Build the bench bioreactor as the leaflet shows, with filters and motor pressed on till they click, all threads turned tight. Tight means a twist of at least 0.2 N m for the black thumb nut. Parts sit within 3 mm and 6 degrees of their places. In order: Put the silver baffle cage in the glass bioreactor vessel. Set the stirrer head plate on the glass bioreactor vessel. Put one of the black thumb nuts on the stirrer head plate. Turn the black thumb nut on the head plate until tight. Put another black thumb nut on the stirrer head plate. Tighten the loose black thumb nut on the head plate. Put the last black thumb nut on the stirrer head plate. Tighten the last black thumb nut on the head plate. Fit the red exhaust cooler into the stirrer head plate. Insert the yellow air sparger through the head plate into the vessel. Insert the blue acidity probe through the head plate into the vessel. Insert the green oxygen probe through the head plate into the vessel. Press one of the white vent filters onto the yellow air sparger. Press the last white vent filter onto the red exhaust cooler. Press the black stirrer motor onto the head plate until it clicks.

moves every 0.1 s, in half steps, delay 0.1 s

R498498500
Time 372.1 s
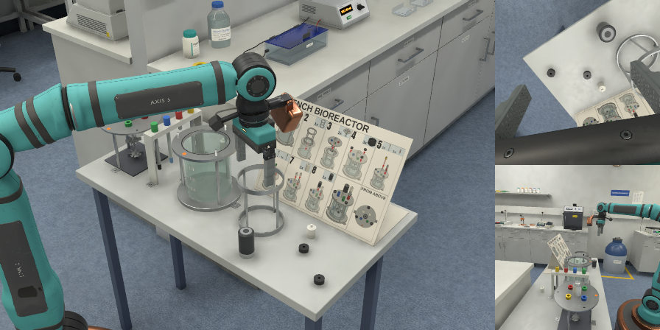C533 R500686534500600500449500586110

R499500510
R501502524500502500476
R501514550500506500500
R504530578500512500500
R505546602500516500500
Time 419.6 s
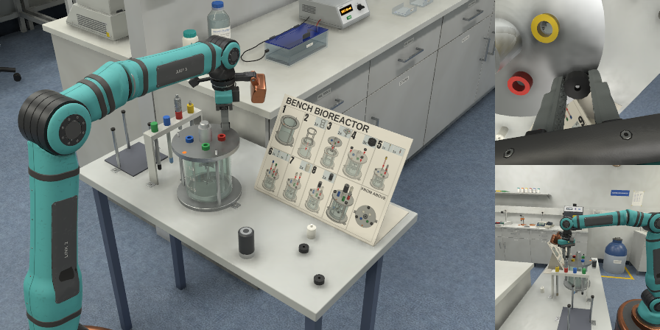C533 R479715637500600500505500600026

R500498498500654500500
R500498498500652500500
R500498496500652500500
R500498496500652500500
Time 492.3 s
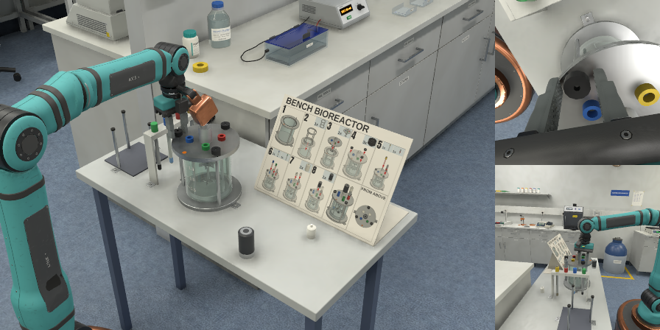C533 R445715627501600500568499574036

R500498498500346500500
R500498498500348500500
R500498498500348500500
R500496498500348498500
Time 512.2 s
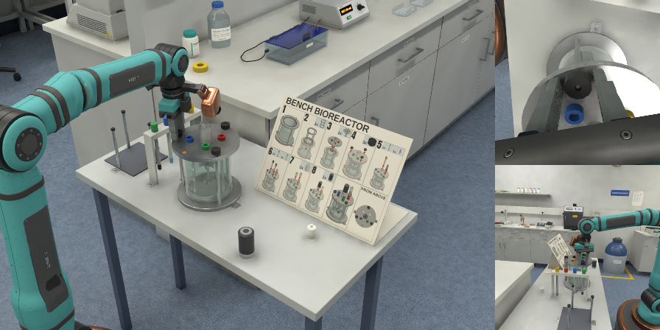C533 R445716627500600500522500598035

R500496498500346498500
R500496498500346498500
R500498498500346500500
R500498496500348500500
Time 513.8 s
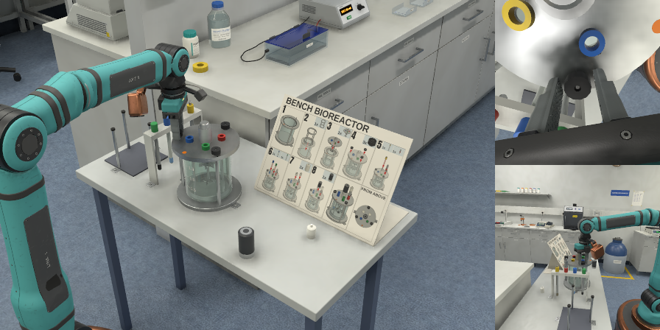C533 R445716627500600501496501400035

R498498498500438500500
hold
R500498496498492500465
hold
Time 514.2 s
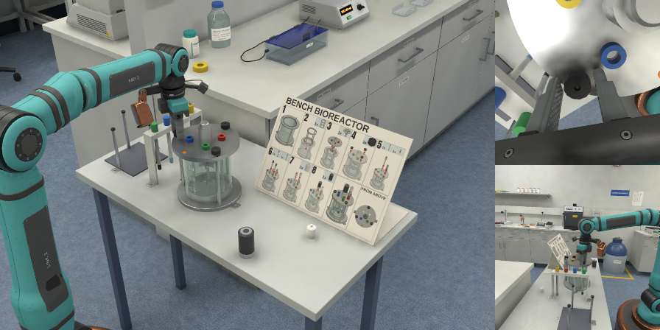C533 R445716627500600501542501409035

hold
hold
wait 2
R500496498500542500500
R500496498500584500500
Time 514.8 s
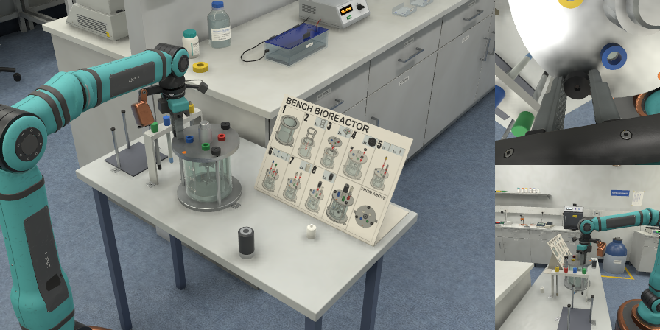C533 R445716627500600501542500409026

R500496498500620500500
R500496498500632500500
R500496498500636500500
R500496496500638500500
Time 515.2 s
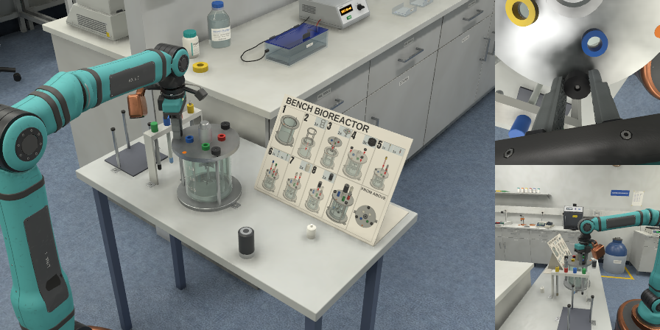C533 R445716627500600500483500401026

R500496496502638500500
R500496496502638500500
R500496496502638500500
R500496496502638500500
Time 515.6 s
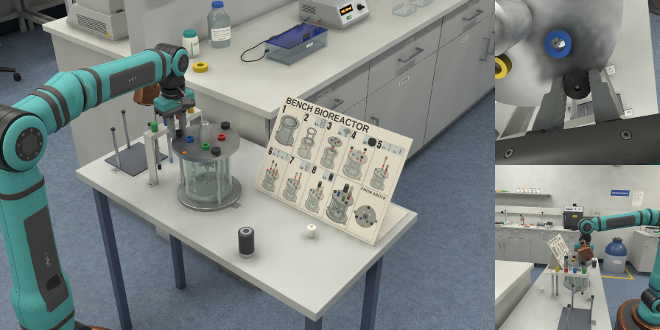C533 R445716627501600500420500440026

R500496496502638500500
R500496496502638500500
R500496498502638500500
R500496498502640500500
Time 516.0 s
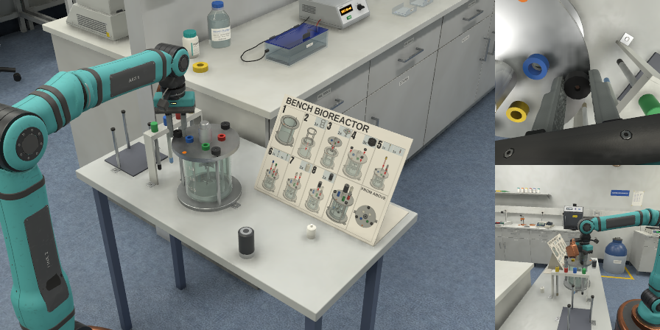C533 R445716627500600500401500510026

R500496498502640500500
R500496496502638500500
R500496496502638500500
R500496496502634500500
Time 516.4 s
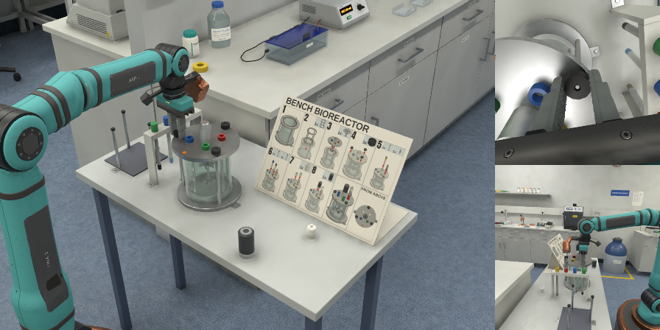C533 R445716627500600500435500576026

R500496496502620500500
R500496498502602500500
R500496498502586498500
R500496498502578498500
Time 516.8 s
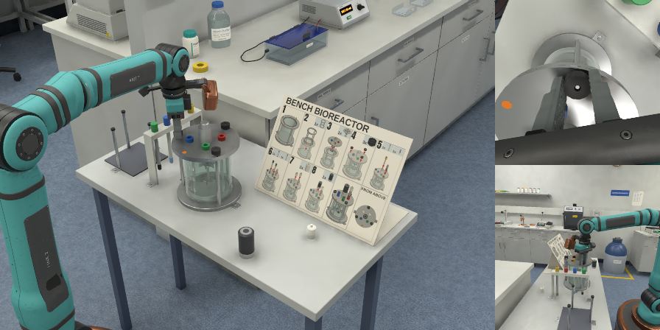C533 R445716627500600500493500600026

R500496498502576498500
R500496498502576500500
R500496498502576500500
R500496498502576500500
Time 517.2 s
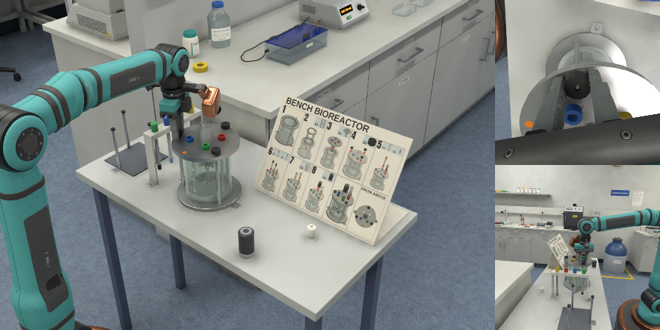C533 R445716627500600500535500594026

R500496498502574500500
R500496498502574500500
R500496498502576500500
R500496498502576500500
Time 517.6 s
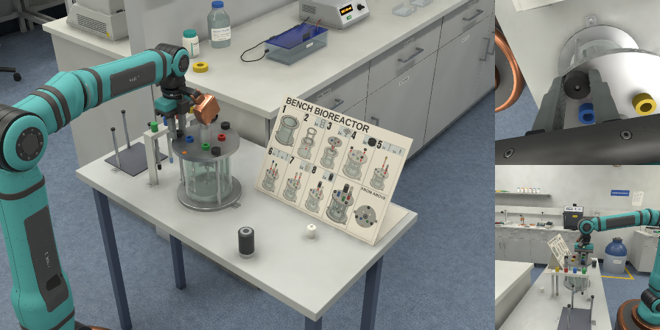C533 R445716627500600500569500572026

R500496498502576498500
R500496498502574498500
R500496498502562498500
R500498498500482500500
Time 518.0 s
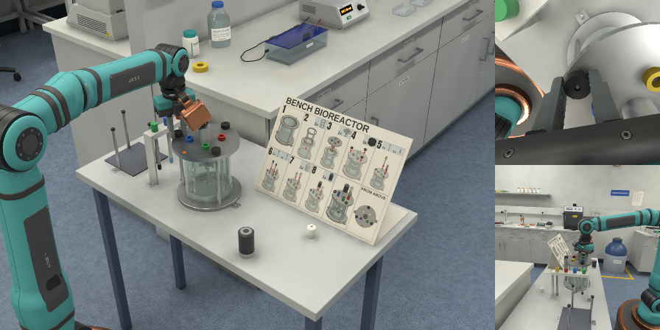C533 R445716627501600500592499540026

hold
hold
hold
hold
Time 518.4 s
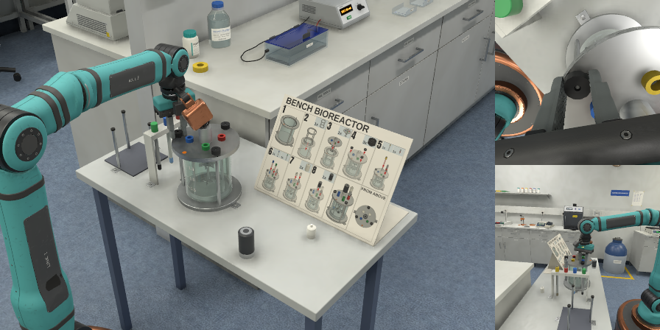C533 R445716627501600500587499549026

R500498498500534502500
R500498498500566502500
R500498498500568500500
R500498498500546500500
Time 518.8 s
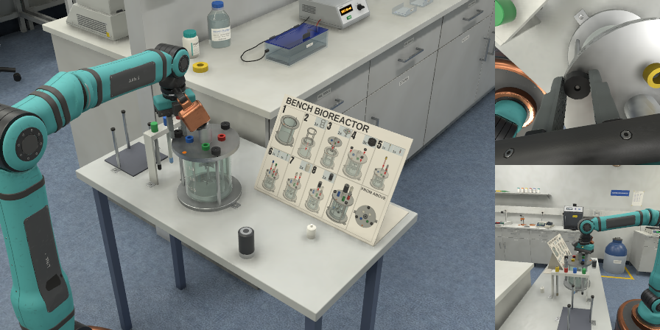C533 R445716627500600500594500533026

hold
hold
hold
hold
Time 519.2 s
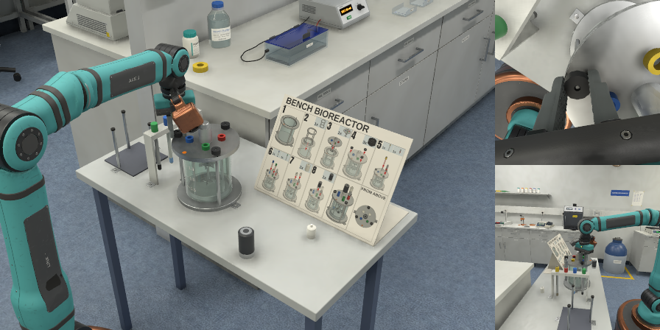C533 R445716627500600500598500521024

R500498498500522500500
R500498498500540500511
R500498498500540500500
hold
R498496496500512500500
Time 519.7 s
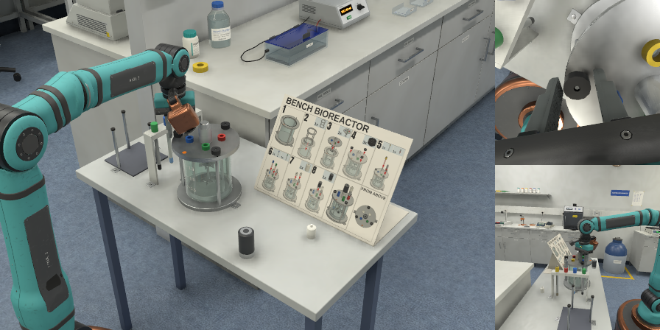C533 R445716627500600500600500506035

hold
hold
hold
R500480498
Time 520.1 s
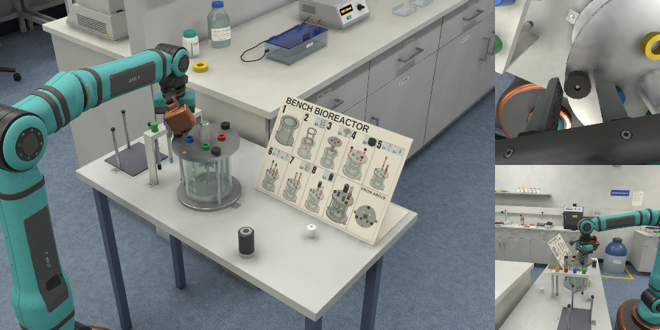C533 R445716627500600500600500501035

R500462498500492500500
R498444502492460499500
R497438506481420496503
R496442519473386491500
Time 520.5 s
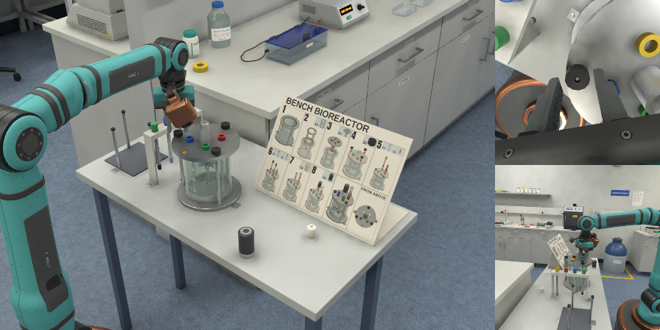C533 R445711627500600498599500511037

R497448526470368485500
R498456534471362477500
R498462538475360473500
R499466544480358468500
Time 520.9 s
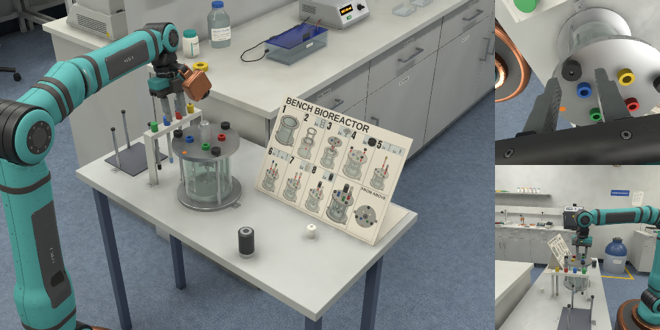C533 R445703632515598487569499572038

R497470549486358465500
R496472555494356464500
R494474559502358464500
R491478563510358465500
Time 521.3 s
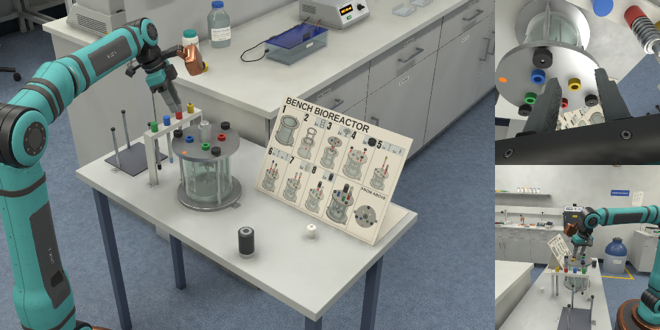C533 R444699640538593501498500600038

R487480566516362466500
R487490564519374472500
R486500560522388478500
R489508551522404483500
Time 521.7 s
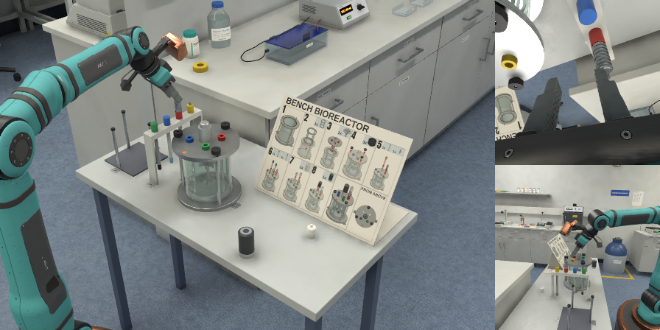C533 R442697651539585536432500573038

R494516539519428488500
R499520526515454492500
R502516514510476497500
hold
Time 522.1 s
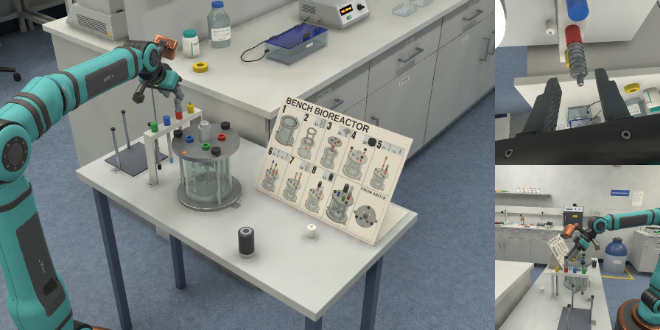C533 R441699657526578557409501542038

hold
hold
hold
R500510504
R503524510
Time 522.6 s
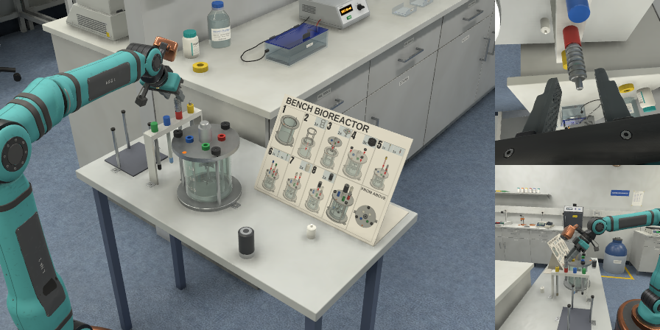C533 R442700658525577558408500539038

R506540515
R508548519
R508542515
R505532511
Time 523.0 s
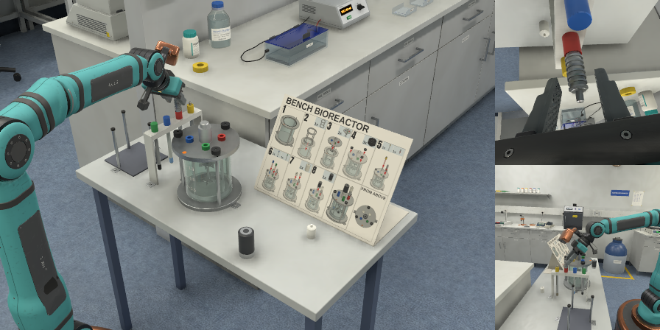C533 R442706660525577558408500539038

R502516504500500500500
hold
R500500498
R500498498500500500462
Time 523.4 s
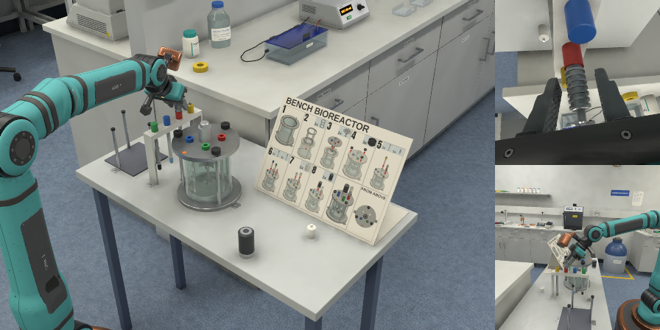C533 R443710662525577558408500539038

hold
hold
hold
hold
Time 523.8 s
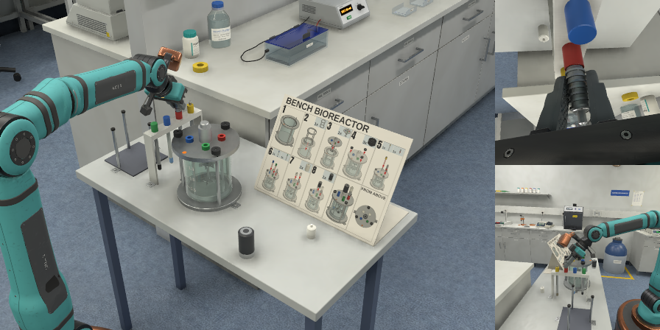C533 R443710662525578558408500539020

hold
R500482498
R500464498
R500436498
R500416496
R507410487500502500500
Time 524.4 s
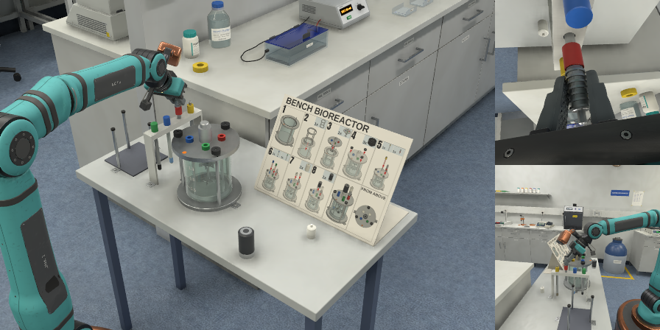C533 R443705662525578558408500539020

R518414476500506500500
R541428451500512500500
R561442429500516500500
R579454409502520500500
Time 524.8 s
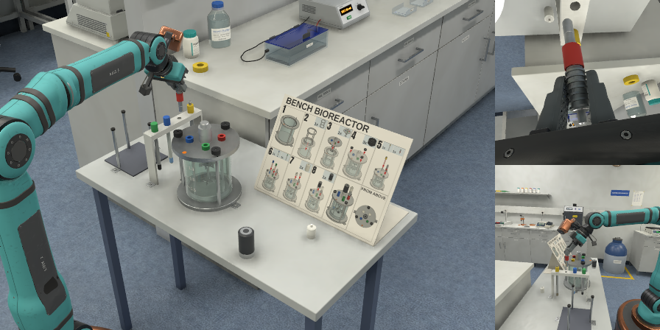C533 R447692658526578557409500542020

R590464398502522500500
R593474393500524500500
R595480391500526498500
R595488393498524498500
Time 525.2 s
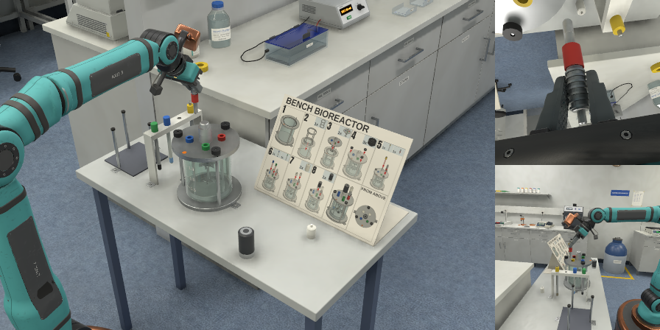C533 R461687643532578554415499552020

R591494396500522498500
R579508409500518498500
R561524429500516500500
R537536456
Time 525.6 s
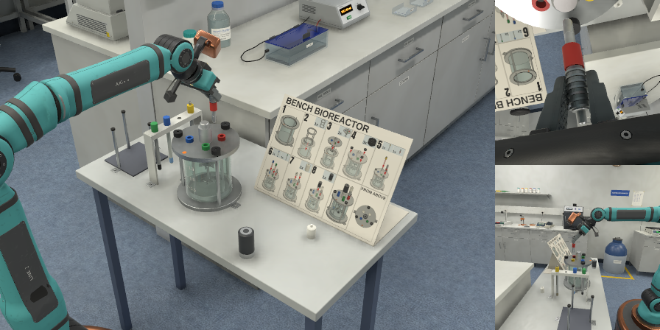C533 R475687628539577550421499562020

R520538476
R505528489
hold
hold
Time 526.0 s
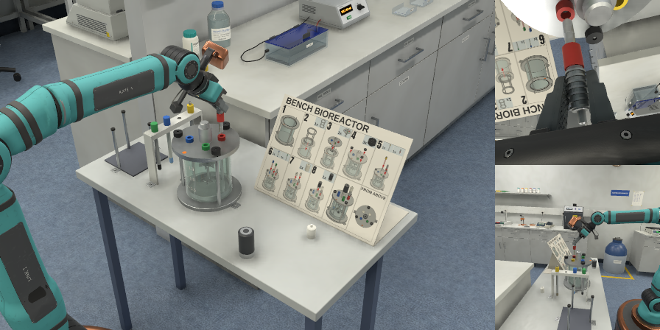C533 R478693624540578549423499564020

hold
R500498498
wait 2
R500500498
R500508498
R500520498
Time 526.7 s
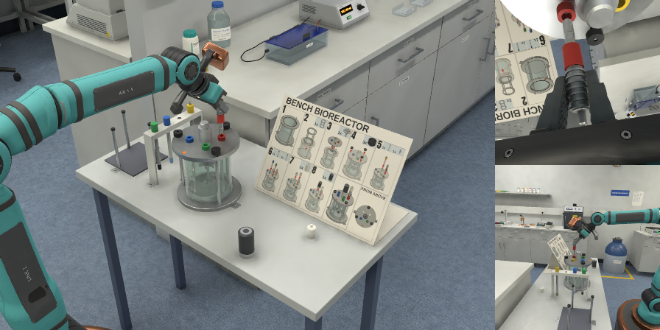C533 R478693624540578549424499564020

R500522498
R498516498
hold
R500500498500500498500
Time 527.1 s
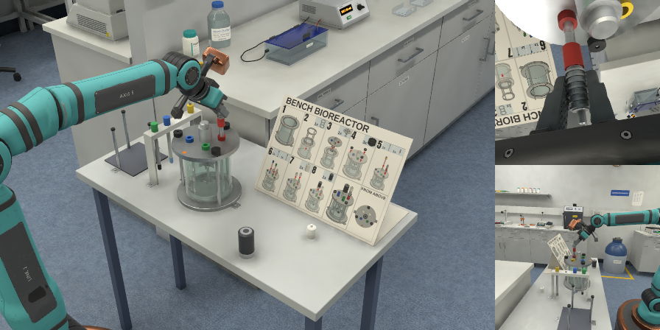C533 R478696624540578549424499564020

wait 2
R500508498
R498520498
R498532498
R498538498
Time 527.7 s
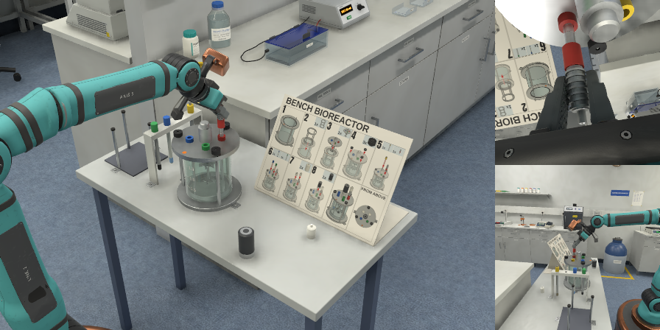C533 R478698624540578549423499564020

R500536498
R500528498
R500518498
hold
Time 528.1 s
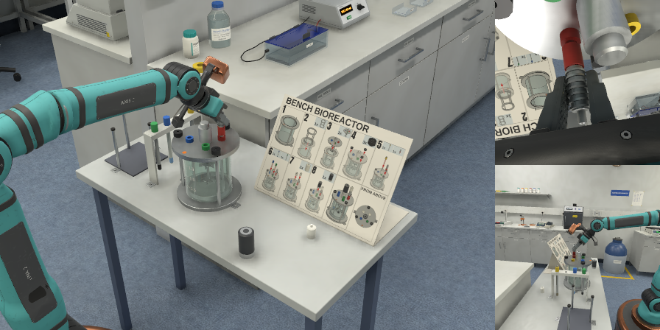C533 R478704624540577549424500564020

hold
hold
R500498498
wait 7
R498498498500500500511
hold
hold
hold
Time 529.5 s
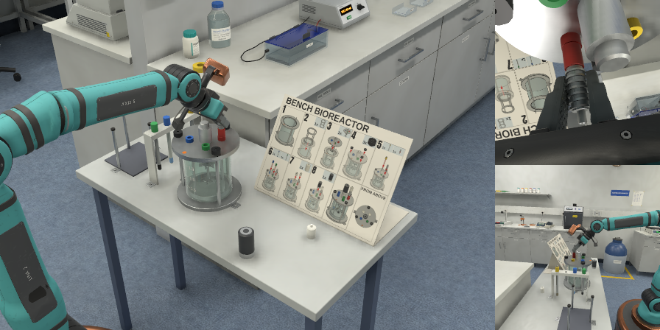C533 R478705624540577549423499564020

hold
hold
R498494496
R495482492
R489464487
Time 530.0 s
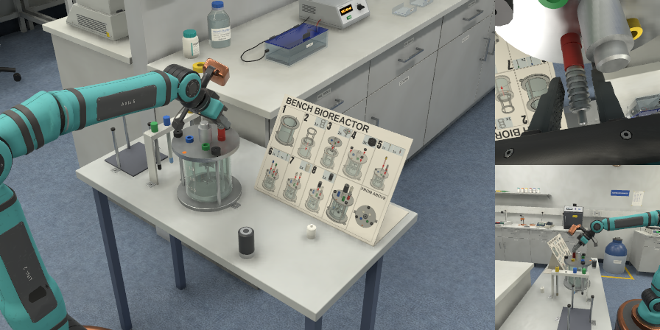C533 R478705624540578549423500564031

R482440482
R472420479
R462404484498496502500
R454404499494492505507
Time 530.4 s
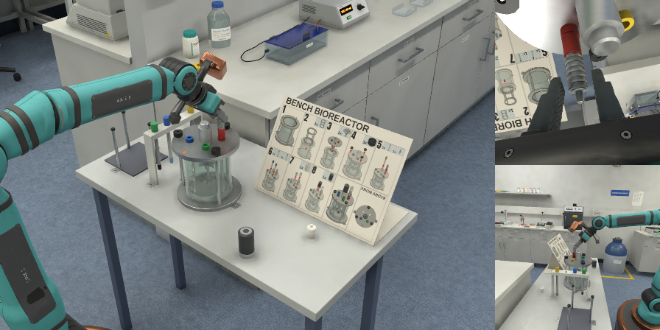C533 R476697622540577549423500564031

R447432528491486507500
R444468560487482509500
R443508591483476512500
R442534613479472514500
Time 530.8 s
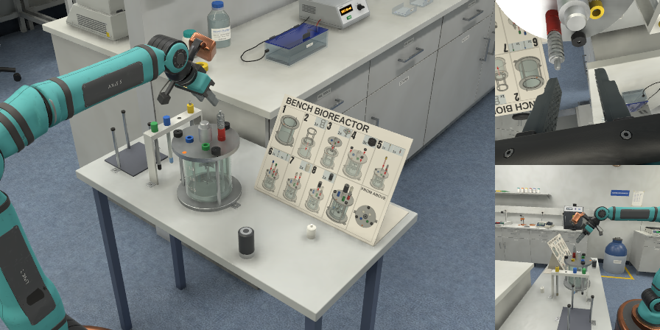C533 R469686624535580548420500560038

R441550623477470515500
R441554625479472512500
R443556627483478510500
R445556625489484507500
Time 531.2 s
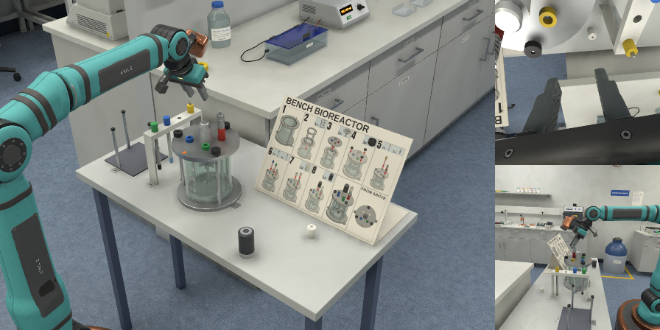C533 R460692642523588542412500547038

R450556618
R457554605
R472550575
R485542546
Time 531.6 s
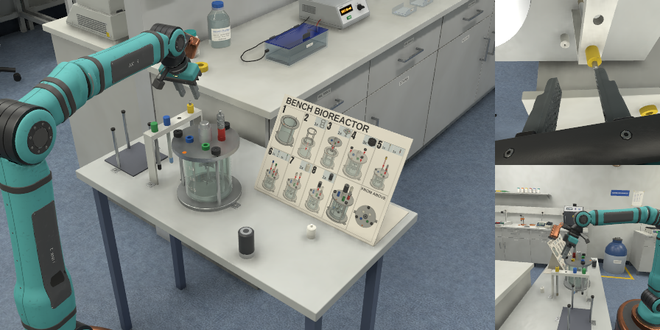C533 R452701662517591538409500541038

R494526521
hold
hold
hold
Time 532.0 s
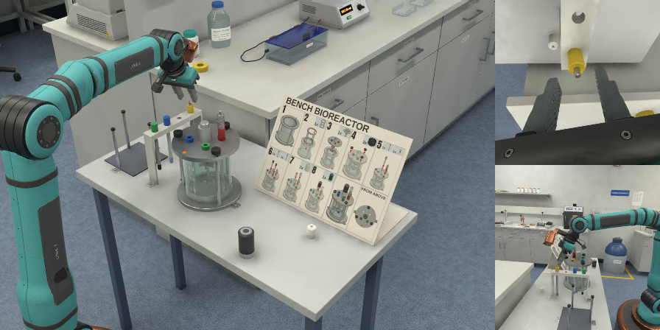C533 R450707668517591539409500541038

R500498498
hold
R502506500
R502520504
R505536508
R505548511
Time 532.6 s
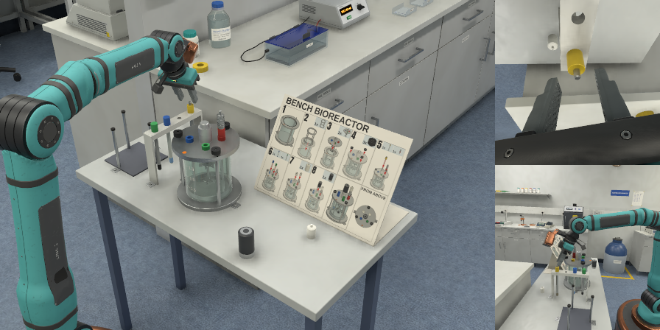C533 R450708668517591539409500541038

R505546510
R505536508
R502522502
hold
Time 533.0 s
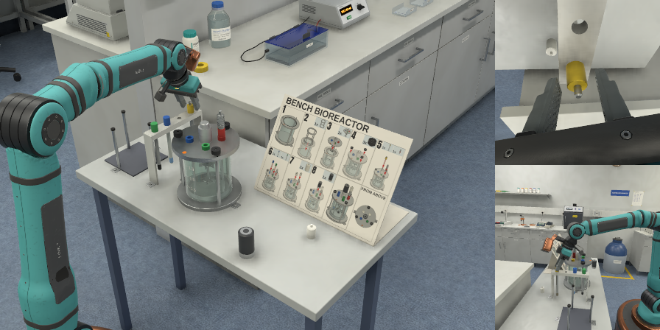C533 R451716670517591539409500541038

R500502498
R500498498500500498462
hold
hold
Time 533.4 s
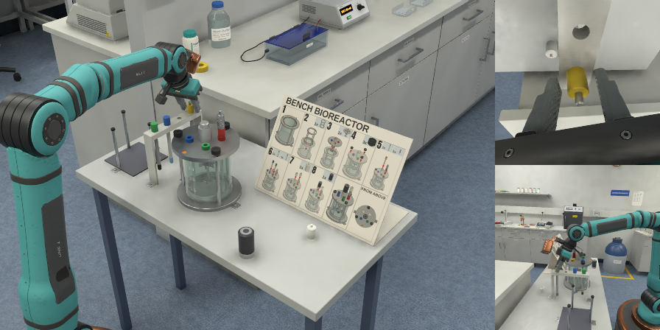C533 R451717670517591539409500541035

hold
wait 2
R500480498
R498458498
R498424498
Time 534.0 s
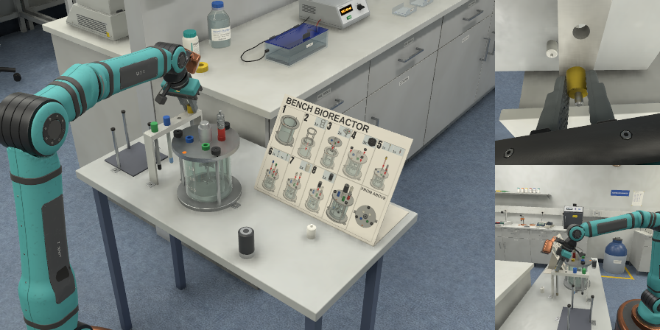C533 R451717670518591538409501541020

R498396496
R500370496
R500356496
R500350498
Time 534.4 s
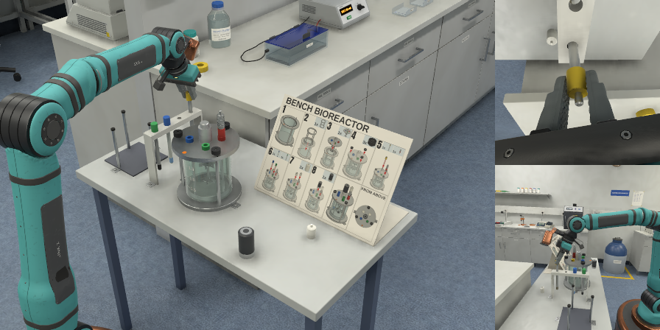C533 R451704671518591538409501541020

R500348498
R500356496
R503366490500502500500
R512388462500504500500
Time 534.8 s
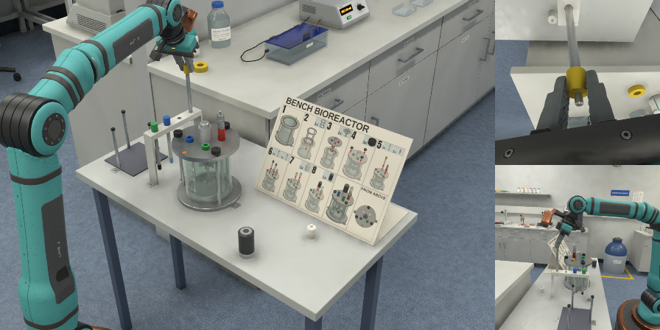C533 R451681671518591538409501541020

R525410431500506500500
R537434397502508500500
R545454374502508500500
R548472364500508500500
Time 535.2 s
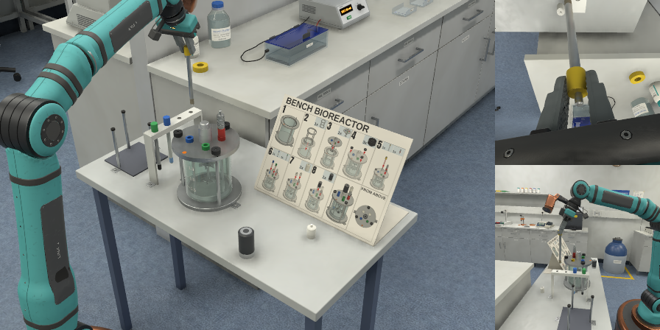C533 R454665663519591538410500543020

R549488362500508500500
R543504377498508498500
R535520400
R523532433
